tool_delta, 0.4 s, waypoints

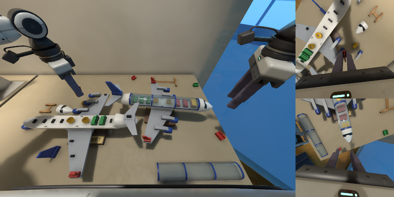R 312 275 235, 0 100 0, 49 0 87, 45. L -321 326 322, -1 100 0, -75 0 66, 13. Base. Head 0 49. Camera 476, 0 75 66, 100 0 0

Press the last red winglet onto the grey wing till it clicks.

R500500500500500500500 L433471503499499568487 E500500
